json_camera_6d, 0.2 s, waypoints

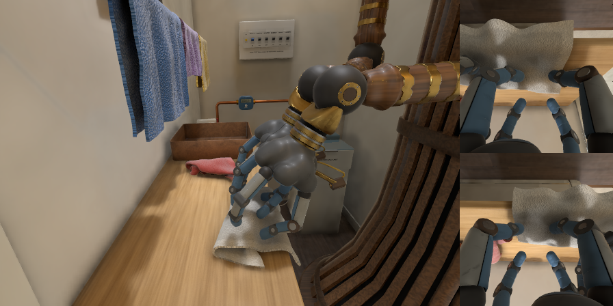R 62 78 607, -47 81 34, -63 -4 -77, 69, tips 0 -45 179, 46 0 179, 0 44 179, -44 0 179. L 44 127 475, -48 81 32, 61 58 -54, 69, tips 0 44 179, 44 0 179, 0 -44 179, -44 0 179. Base. Camera 1202, -3 -93 -36
{"right": {"position": [0.062, 0.078, 0.607], "rotation": [0.619, 0.578, -0.531, -0.631, -0.036, -0.775], "gripper": 0.069, "thumb": [0.000, -0.045, 0.179], "index": [0.046, 0.000, 0.179], "middle": [0.000, 0.044, 0.179], "ring": [-0.044, 0.000, 0.179]}, "left": {"position": [0.044, 0.127, 0.475], "rotation": [0.629, 0.064, 0.775, 0.609, 0.579, -0.543], "gripper": 0.069, "thumb": [0.000, 0.044, 0.179], "index": [0.044, 0.000, 0.179], "middle": [0.000, -0.044, 0.179], "ring": [-0.044, 0.000, 0.179]}, "base": [0.000, 0.000, 0.000]}

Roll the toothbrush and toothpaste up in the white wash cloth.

{"right": {"position": [0.071, 0.072, 0.608], "rotation": [0.610, 0.593, -0.526, -0.623, -0.051, -0.781], "gripper": 0.072, "thumb": [0.000, -0.046, 0.179], "index": [0.046, 0.000, 0.179], "middle": [0.000, 0.046, 0.179], "ring": [-0.046, 0.000, 0.179]}, "left": {"position": [0.055, 0.124, 0.469], "rotation": [0.619, 0.076, 0.782, 0.601, 0.595, -0.533], "gripper": 0.071, "thumb": [0.000, 0.046, 0.179], "index": [0.046, 0.000, 0.179], "middle": [0.000, -0.046, 0.179], "ring": [-0.046, 0.000, 0.179]}, "base": [0.000, 0.000, 0.000]}
